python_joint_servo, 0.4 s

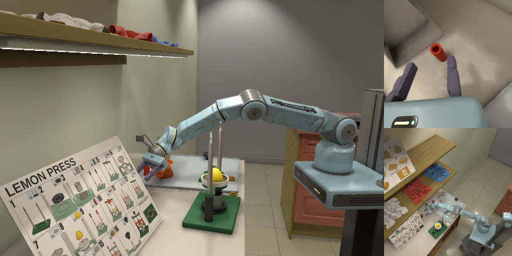R joints -14 70 -29 57 93 55 60, 861 141 98, 64 58 -50, 67 -75 0, 57. Torso joints 596. Base. Camera 733 1178 495, -6 -97 -22, -100 6 1
arm.servo_j([-0.251, 1.226, -0.500, 0.999, 1.616, 0.963, 1.050])
arm.gripper.move(0.057)
torso.move(0.596)
base.move(0.000, 0.000, 0.000)

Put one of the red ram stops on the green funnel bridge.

arm.servo_j([-0.224, 1.269, -0.496, 0.926, 1.596, 0.983, 1.067])
